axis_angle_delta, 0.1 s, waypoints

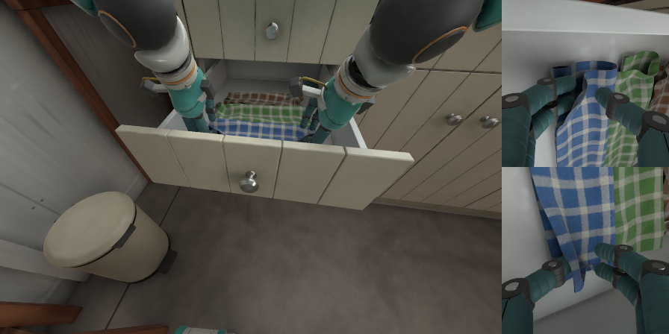R 493 -82 663, 46 14 -88, 89 -9 45, 18, tips 0 -18 146, 12 17 147, -12 17 147. L 497 147 663, 45 -2 -89, 89 -4 45, 19, tips 0 19 146, 12 -17 147, -12 -17 147. Base. Head 7 49. Camera 171 10 893, 66 8 -75, 12 -99 0

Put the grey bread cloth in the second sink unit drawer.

right position: -0.7 0.0 0.2; rotation: 0.00 0.99 0.12 4.1; gripper: 1.8; thumb: 0.0 -0.1 0.0; index: 0.0 0.0 0.0; middle: 0.0 0.1 0.0
left position: -0.7 0.0 0.3; rotation: 0.16 0.99 0.00 3.6; gripper: 1.9; thumb: 0.0 0.0 0.0; index: 0.0 -0.1 0.0; middle: 0.0 0.0 0.0
base: 0.0 0.0 0.0
head: 0.0 -0.2
